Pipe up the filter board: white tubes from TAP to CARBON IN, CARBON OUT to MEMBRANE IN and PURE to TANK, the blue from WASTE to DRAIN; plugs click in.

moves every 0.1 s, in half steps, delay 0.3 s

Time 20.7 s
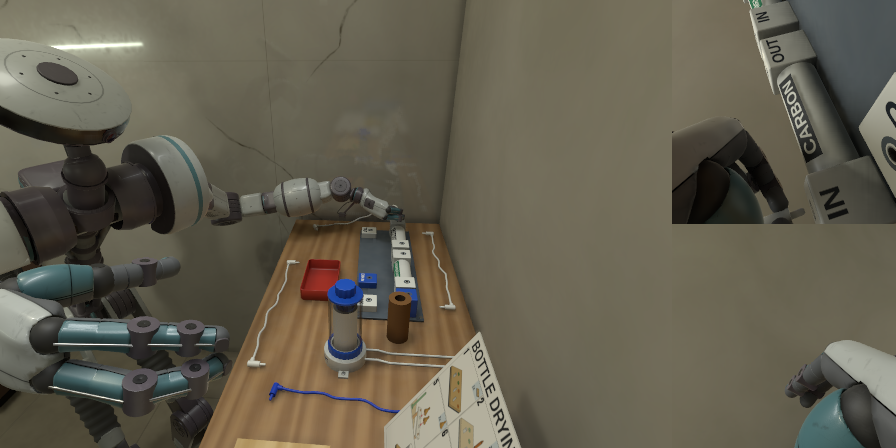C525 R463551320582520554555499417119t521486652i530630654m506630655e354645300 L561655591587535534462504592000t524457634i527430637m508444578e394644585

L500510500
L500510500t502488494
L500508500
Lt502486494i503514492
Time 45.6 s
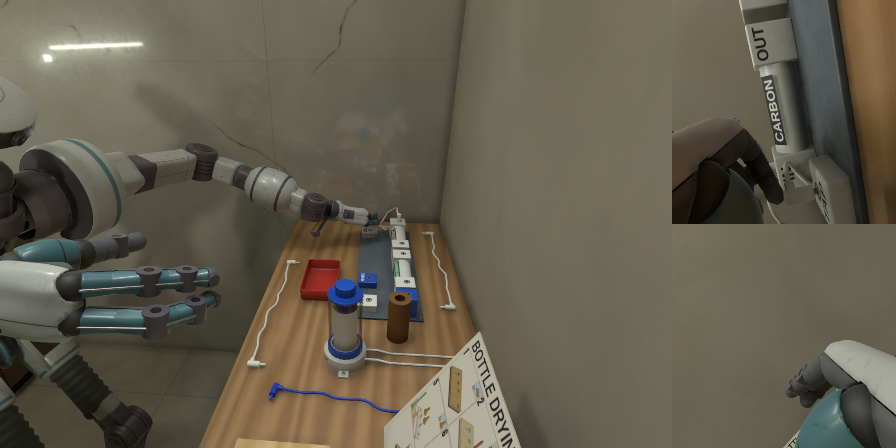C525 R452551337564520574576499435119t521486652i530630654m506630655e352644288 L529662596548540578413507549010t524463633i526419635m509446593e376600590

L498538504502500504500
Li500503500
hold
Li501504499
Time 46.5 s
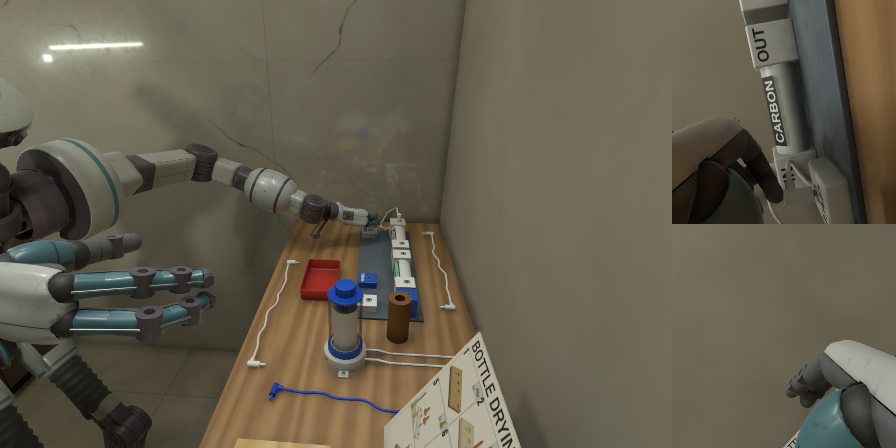C525 R451551336564520574576499435119t521486652i530630654m506630655e352645288 L529662595548539578413509549011t524464633i526418636m509446593e376601589

hold
Li501506499
hold
L495550507
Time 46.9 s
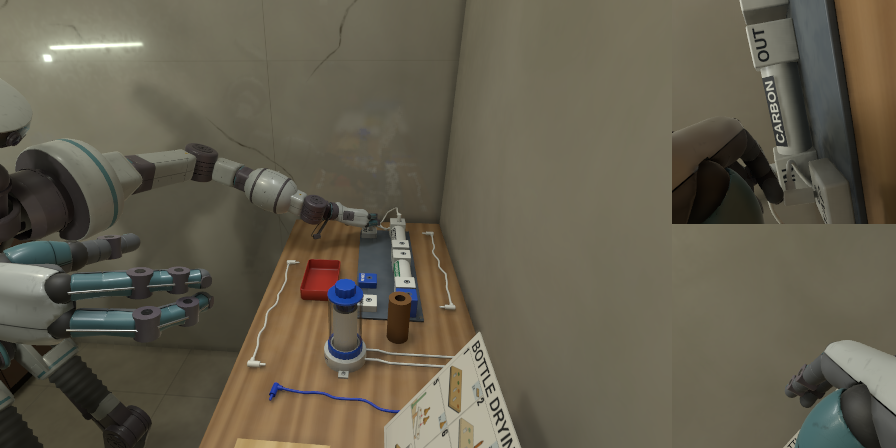C525 R450551336564520574576499435119t521486652i530630654m506630655e352645288 L529662595549538578413510549011t524464633i526419636m509446593e377601589

hold
hold
L495542509i501505499
L493542511
L493540511
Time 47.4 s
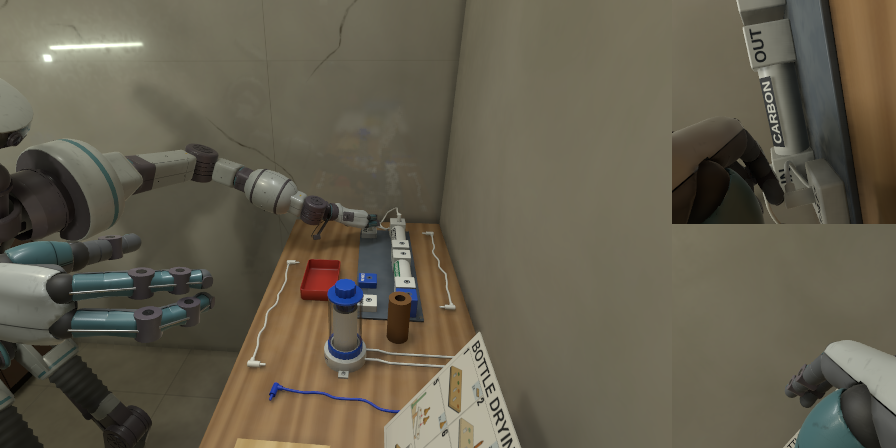C525 R451551336564520574576499435119t521486652i530630654m506630655e352645288 L529663595549539578413509549010t524463633i526421635m509446593e377601589

L493540511
L493540511i501506498
hold
L497540510
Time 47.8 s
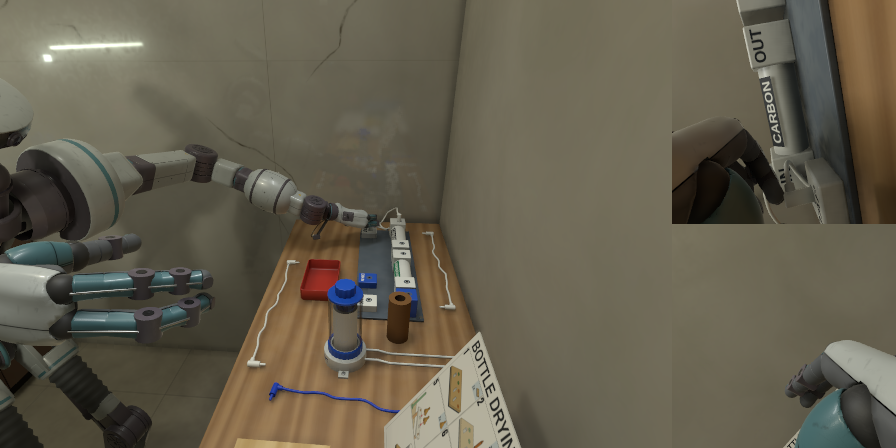C525 R451551336564520574576499435119t521486652i530630654m506630655e352644288 L528663595549539578413509549010t524463633i526419636m509446593e376601589

Li501508497
hold
hold
L496484504498496504500t500502500i501506498
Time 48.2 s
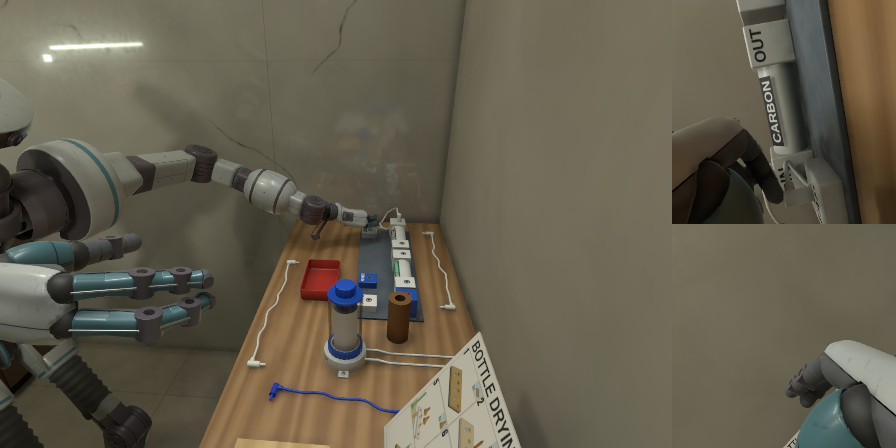C525 R451551336564520574576499435119t521486652i530630654m506630655e352644288 L528663595549539578413509549011t524463633i526419636m509446593e376602589

L496434500492492501500e479490508
L495414493482480500500i500501500
L483436486472466503500i499495501
L478462485465458506500
L479476486463458506500i499496501
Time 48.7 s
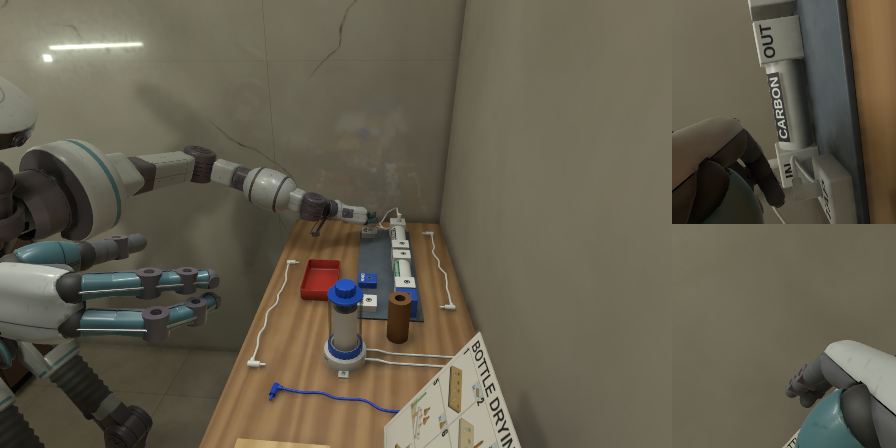C525 R452551337564520574576499435119t521486652i530630654m506630655e352645288 L528658596546542578412511546009t524465633i527424634m509446593e373602590

L481484490463458506500
L479486492463458506500
L477484491463456504500i500499500
L477480491464456502500
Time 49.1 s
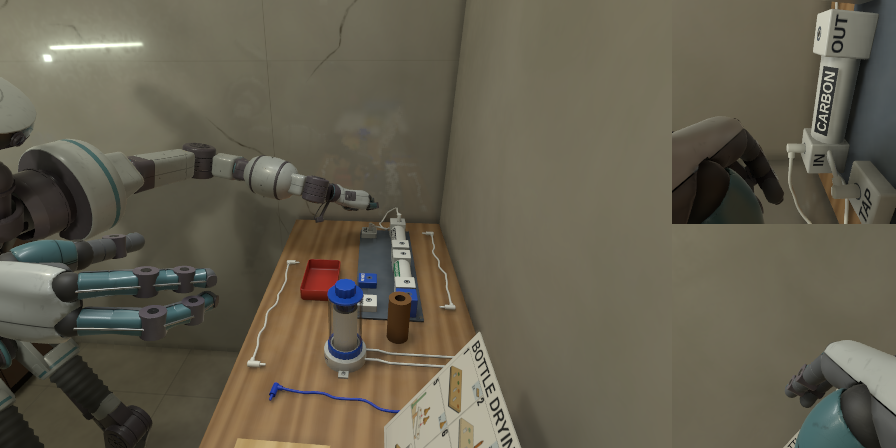C525 R452551337564520574576499435119t521486652i530630654m506630655e352644288 L523649593525561575403516519012t524465633i526419635m509446593e376599590

L475482493464458500500
L474484495464458496500e506492499
L472484495465458492500e502494500
L472484495465458488500e494506501
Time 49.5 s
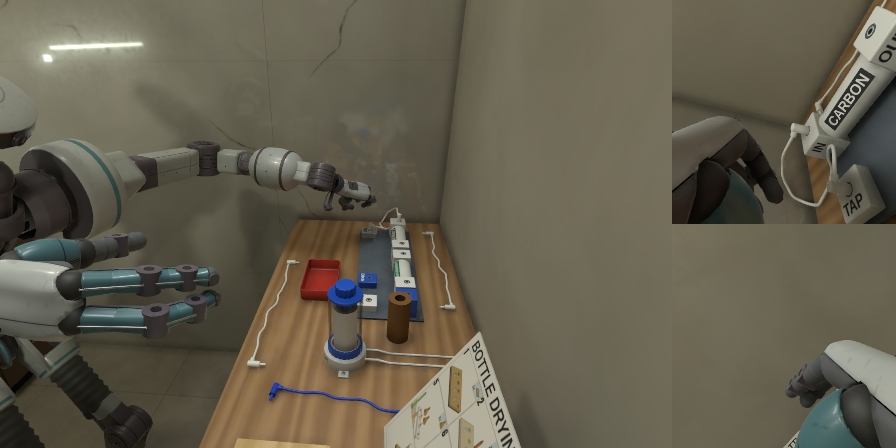C525 R452551337564520574576499435119t521486652i530630654m506630655e352644288 L517646591502580560402514485013t524465633i526418635m509446593e381596589

L470486495468458484500
L470486495468458480500
L468486494470458478500
L467488492472458477500
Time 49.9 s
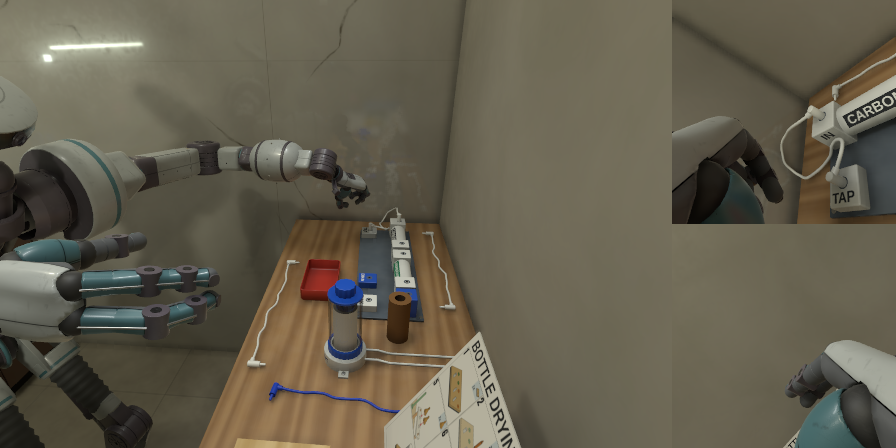C525 R452551337564520574576499435119t521486652i530630654m506630655e352644288 L511643588492593536412511453013t524465633i526418635m509446593e381596589

L467488492475458475500
L469488492475460475500
L468488494475460475500
L468490494475460475500e470544495
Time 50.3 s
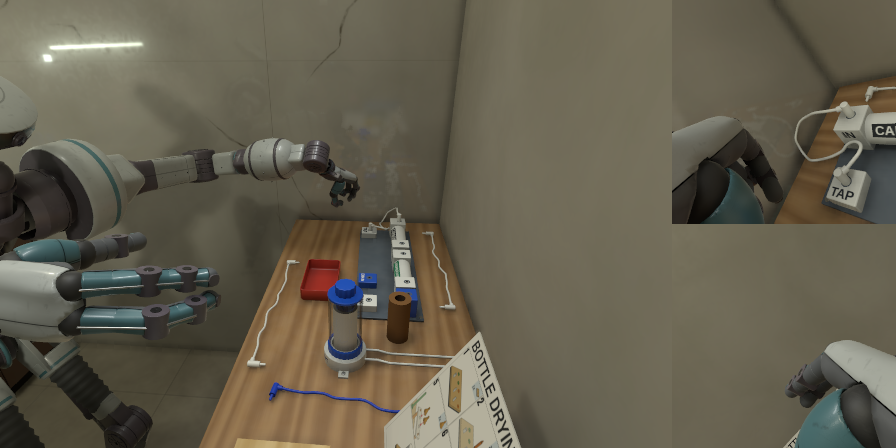C525 R452551337564520574576499435119t521486652i530630654m506630655e352644288 L505640586500599513433510426013t524465633i526418635m509446593e375604589

L473492493478466479500
L479494494484474484500
L488498497491486491500
hold
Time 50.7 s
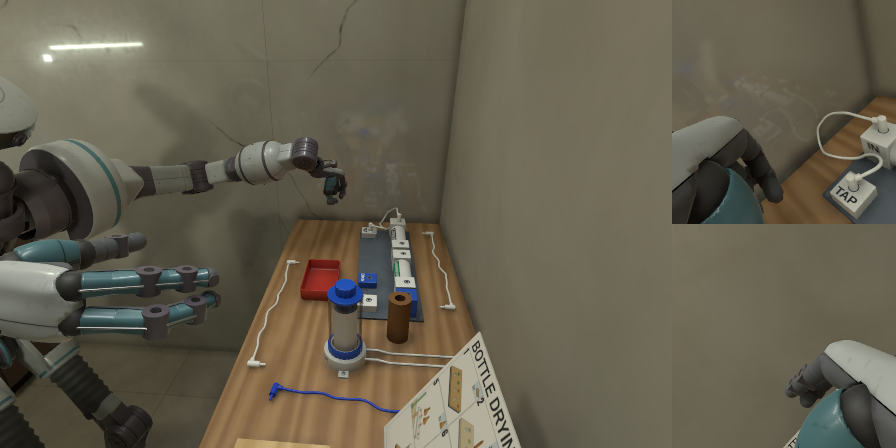C525 R452551337564520574576499435119t521486652i530630654m506630655e352644288 L499638584518598497460505409013t524465633i526418635m509446593e369615588

hold
hold
Le507516493
Le512536483
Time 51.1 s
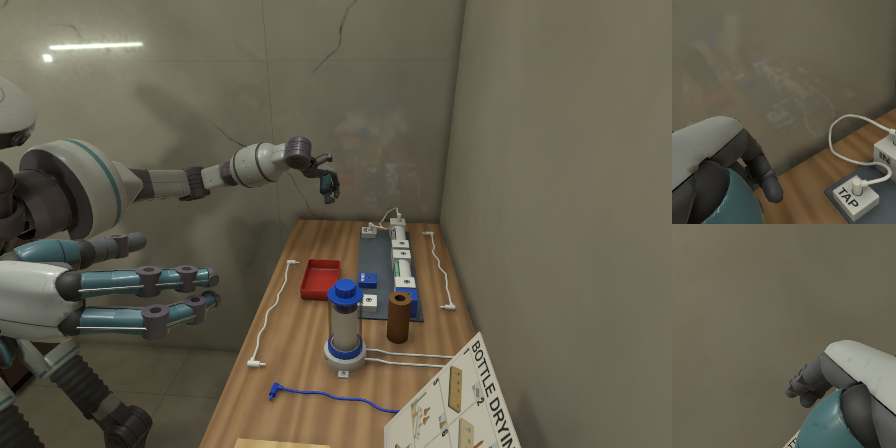C525 R452551337564520574576499435119t521486652i530630654m506630655e352644288 L496637583527596492471500404013t524465633i526418635m509446593e366620587

Le515548478
L500500500e515550476
Le515552474
Le520550470
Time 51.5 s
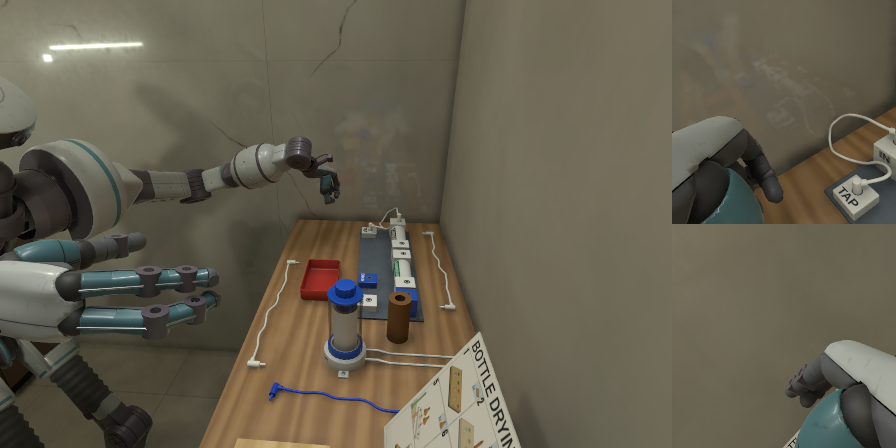C525 R452551337564520574576499435119t521486652i530630654m506630655e352644288 L496637583526596492471500404013t524465633i526418635m509446593e367623585

L500502502e522550468
L500502502e522550466
Le524550465
Le524546463
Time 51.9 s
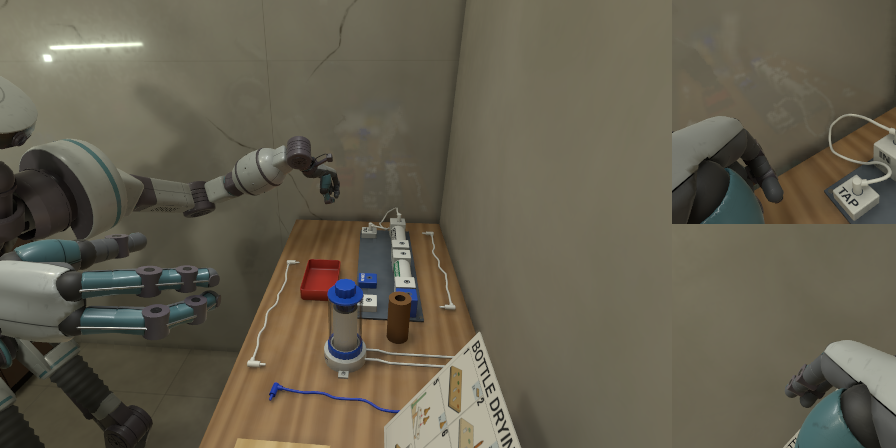C525 R452551337564520574576499435119t521486652i530630654m506630655e352644288 L496637583526596492471500404013t524465633i526418635m509446593e371634580

Le527546461
Le529544459
Le529544457
Le529540455
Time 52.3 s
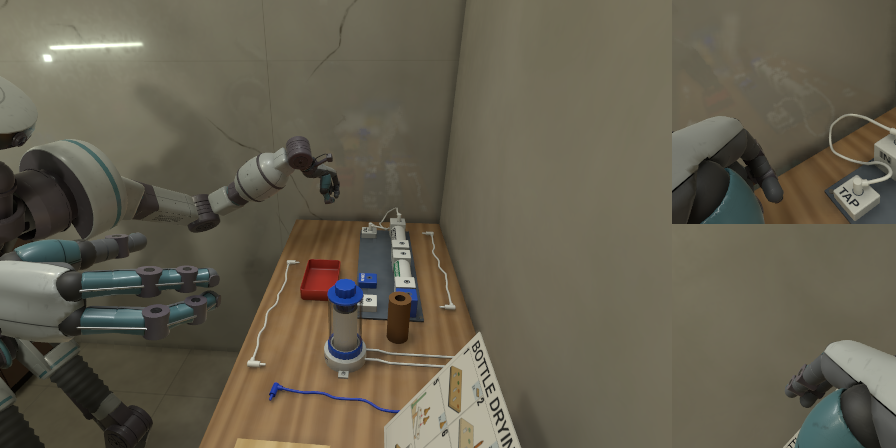C525 R452551337564520574576499435119t521486652i530630654m506630655e352644288 L496637583526596492471500404013t524465633i526418635m509446593e375644572

L498502500e531538453
Le532536451
L500502500500498502500e534534450
Le536530450
